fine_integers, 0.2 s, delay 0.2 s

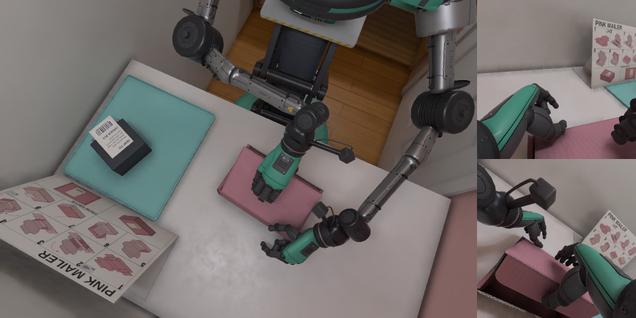R 504 86 948, 1 -1 -100, 98 -20 2, 78, tips 15 -2 124, 21 91 126, 4 91 125, -13 91 122, -27 92 108. L 628 119 878, -7 -70 -71, -99 11 -1, 16, tips 18 -26 124, 15 -72 125, 6 -44 74, -10 -40 66, -21 -39 59. Base. Camera 685 61 1696, -26 -12 -96, -39 92 -1
50422,8587,94847,24240,19720,86,7814,1461,-248,12380,2072,9066,12565,426,9065,12488,-1262,9055,12169,-2727,9236,10808,62787,11874,87849,16541,-18540,6837,1621,1775,-2637,12354,1478,-7153,12520,642,-4364,7401,-978,-4017,6591,-2149,-3927,5930,0,0,0

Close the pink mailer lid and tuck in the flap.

51399,8429,94271,24215,19674,147,6101,1599,908,12485,2124,9125,12480,429,9079,12490,-1272,9043,12161,-2702,9241,10781,62650,11974,87371,16542,-18573,6811,2776,853,-1421,12482,1485,-7115,12479,637,-4380,7426,-991,-4081,6521,-2128,-3928,5931,6,5,0
